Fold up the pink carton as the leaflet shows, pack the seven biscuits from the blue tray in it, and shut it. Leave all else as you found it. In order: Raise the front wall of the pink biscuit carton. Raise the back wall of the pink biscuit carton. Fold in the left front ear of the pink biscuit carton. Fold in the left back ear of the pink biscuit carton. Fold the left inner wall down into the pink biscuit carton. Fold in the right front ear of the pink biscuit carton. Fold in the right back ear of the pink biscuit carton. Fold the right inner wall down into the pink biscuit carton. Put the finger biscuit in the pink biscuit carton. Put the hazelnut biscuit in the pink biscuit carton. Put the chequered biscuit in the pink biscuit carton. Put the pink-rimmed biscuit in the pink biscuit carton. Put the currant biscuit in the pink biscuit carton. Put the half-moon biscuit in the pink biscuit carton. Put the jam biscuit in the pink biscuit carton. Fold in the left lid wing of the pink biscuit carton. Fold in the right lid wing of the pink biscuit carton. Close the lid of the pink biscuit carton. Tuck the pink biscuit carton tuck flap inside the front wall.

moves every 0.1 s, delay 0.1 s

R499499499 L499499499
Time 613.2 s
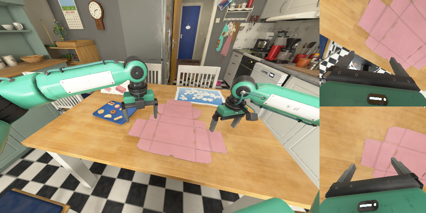C536 R574600343500600500402500478110e649559290 L478583342500600500598500522110e392540310 E488536

R499497499 L499498499
R499493499e499494501 L499494499e501495501
R499488499e500488501 L499488499e501489501
R500483498e500483501 L500483498e501484501
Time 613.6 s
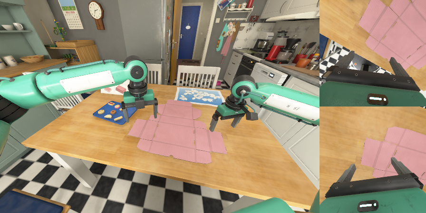C536 R574600343500600500402500478110e649559290 L478583343500600500598500522110e392540310 E488536

R500478498e500479501 L500479498e501481501
R499474499e499477502 L499474499e501478500
R499474499e499479503 L499474499e501478500
R499475499e499479502 L499475499e501479500
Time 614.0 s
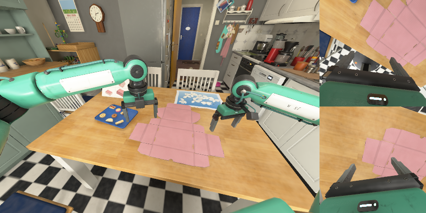C536 R574599343500600500402500478110e649559291 L478582342500600500598500522110e392540310 E488536

R500479499e499480501 L499479499e501481501
R500478499e499480501 L499479499e501481501
R499479499e499479501 L500480499e501481501
R499479499e499480502 L500479498e501481501
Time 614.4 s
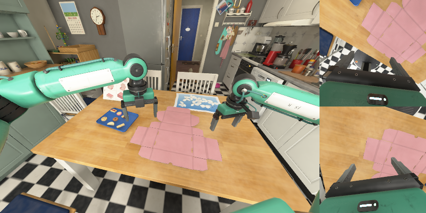C536 R574598343500600500402500478110e649559291 L478581343500600500598500522110e392539310 E488536

R499478499e499479502 L499479498e500480501
R499478499e499478501 L499478499e500479500
R499480499e499480501 L499480499e501482501
R500480499e500481501 L499480499e501482501
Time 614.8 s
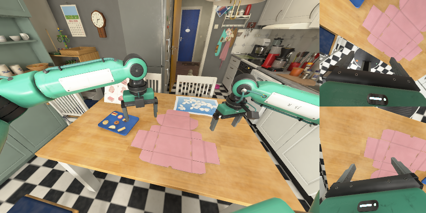C536 R574598343500600500402500478110e649559291 L478581342500600500598500522110e392539310 E488536

R500478499e499480501 L499479499e501480501
R499477498e499479502 L500478498e501479500
R499480498e499480502 L499480498e501482501
R499480499e499480501 L499480498e500482501
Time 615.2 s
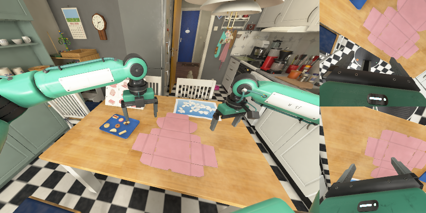C536 R574598343500600500402500478110e649559291 L478581342500600500598500522110e392539310 E488536

R499479499e499479501 L499479499e501480501
R499480499e499479501 L499480499e501481501
R499484498e500481501 L499484499e500483501
R499489498e500486501 L499490499e500488501
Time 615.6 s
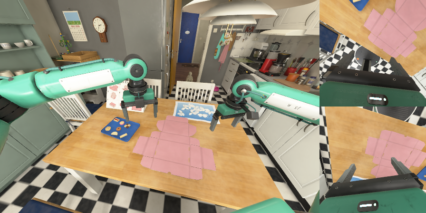C536 R574600343500600500402500478110e649559290 L478582342500600500598500521110e392540310 E488536

L499495499
R499498499
hold
hold
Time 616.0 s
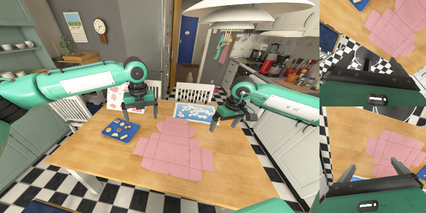C536 R574600343500600500402500478110e649559290 L478583342500600500598500522110e392540310 E488536

hold
hold
B497503492
B490510476
B483518460
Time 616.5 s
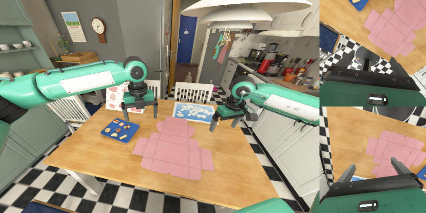C536 R574601342500600499402500478110e648559289 L478583342500600500598500522110e391540308 E488536

B478523448
B476527440
B475528436
B476527439
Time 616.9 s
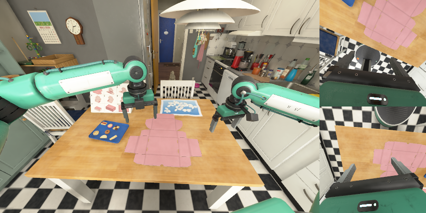C536 R574600343500600500402500478110e648559291 L478583342500600500598500522110e391540310 E488536

B479523447
B484517460
B490510476
L500500500
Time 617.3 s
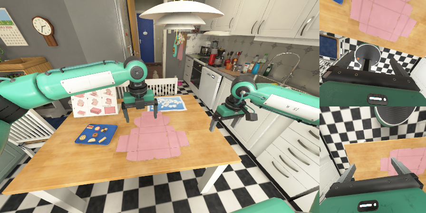C536 R574600344500600500402500478110e649559292 L478583343500600500598500522110e392540311 E488536

hold
hold
hold
hold
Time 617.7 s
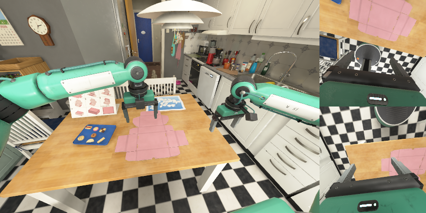C536 R574600343500600500402500478110e649559290 L478583342500600500598500522110e392540309 E488536

hold
hold
hold
hold
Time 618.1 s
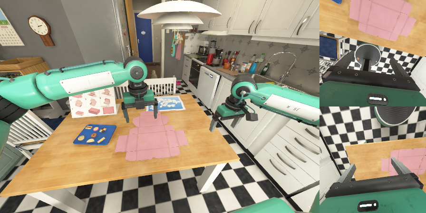C536 R574600343500600500402500478110e649559290 L478583342500600500598500522110e392540310 E488536

hold
E505504
E525517
E551536
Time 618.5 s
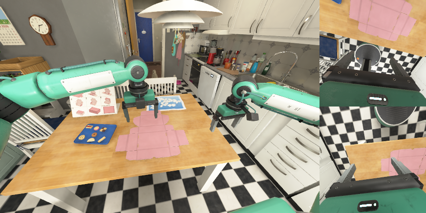C537 R577600341500600500402500481110e650559286 L481583343500600500598500519110e394540313 E489537

E569548
E566546
E544530
hold
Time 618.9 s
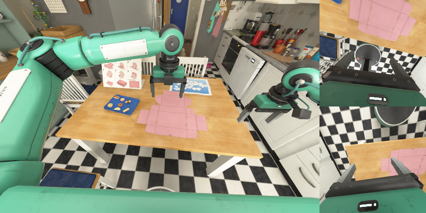C548 R603597317500600500400500508110e659556245 L511580345500600500600500492110e419537339 E505548

hold
hold
hold
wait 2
L495511495503507502460
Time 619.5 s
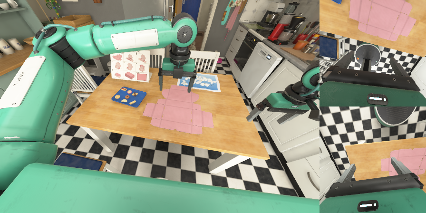C549 R605596314500600500401500511110e659556241 L514579345500600500599500489110e422536341 E506549

L492522492506514504460
L491526491507516505460
L491526491507515505460
L492526490507515505500
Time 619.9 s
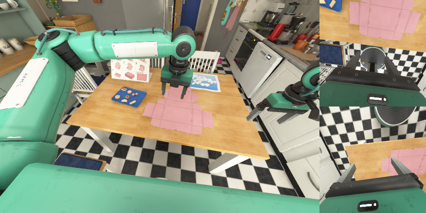C549 R605596314500600500401500511110e659556241 L511589342495599509595508470056e421540342 E506549

L492525491507516505500
L492525491507516505500
L492526491507516505500e503503501
L492526491507516505500e504504501
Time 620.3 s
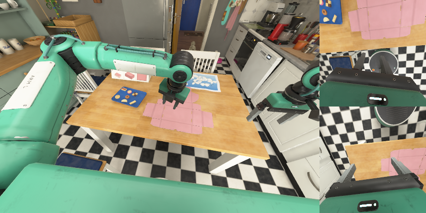C549 R605596314500600500401500511110e659556241 L508601338491597522584519450044e422542342 E506549

L492525491507515505500
L492525491507515505500
L492525491507516505500
L493525491507516504500
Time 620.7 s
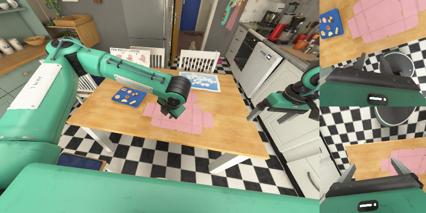C549 R605596315500600500401500511110e659556241 L505613335490593535568532434044e424545343 E506549

L493524491507516504500
L493524491507516505500
L493525491507515505500
L493525491507515505500e513506501
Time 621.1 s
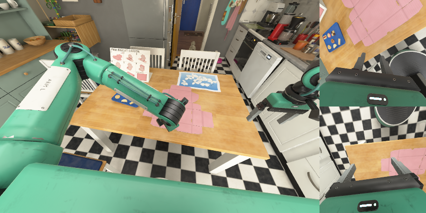C549 R605596315500600500401500511110e659556241 L503624331493588547548544424044e427549344 E506549

L493525490507516505500
L494525490507516505500
L494525490507515505500
L494524491507516505500
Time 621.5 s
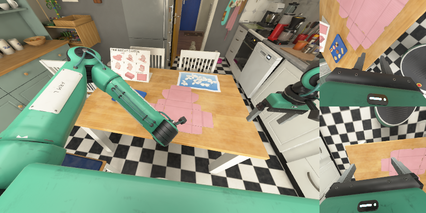C549 R605597315500600500401500511110e659556241 L500636328499582558525556421044e433553345 E506549

L493525491507516505500
L494525490507515505500e517511501
L494525490507515505500e519512500
L495523490506515505500
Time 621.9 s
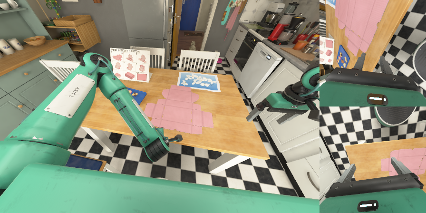C549 R605597315500600500401500511110e659556241 L498648324508575565501566424044e441559345 E506549

L495519491505513504500e507518499
L496513494504508502500e498519500
L497507497502504501500e494514500
Le496507499
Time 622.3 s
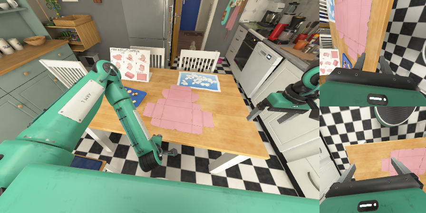C549 R605596315500600500401500511110e659556241 L497655321515571569486570430044e442566345 E506549

hold
L500499499500500500500
hold
hold
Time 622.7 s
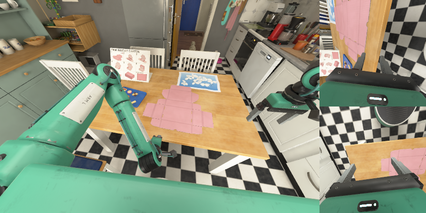C549 R605597315500600500401500511110e659556241 L497656321515571569485571431044e441567345 E506549

hold
L498499499
hold
L498499499
hold
L499499499
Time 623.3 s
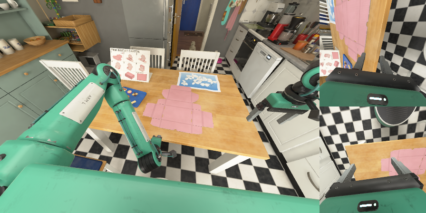C549 R605597315500600500401500511110e659556241 L496655321515571569485570431044e441567345 E506549

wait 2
R496499499500501501500
R493500500500503503500
R489501502500504505500
R484502502499506507500
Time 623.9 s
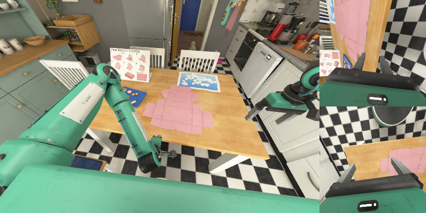C549 R603597315496600500401496514110e659556241 L496655321515571569485570431044e441567345 E506549

R480502503498508509500
R476501504498511510500
R472501504497513512500
R467500504495515515500
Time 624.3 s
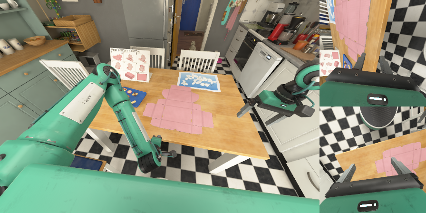C549 R592598317480598498407481530110e659556245 L496655321515571569485570431044e441567345 E506549

R464498505494517517500
R461496507492519518500
R459494508489521520500
R457491509486523521500
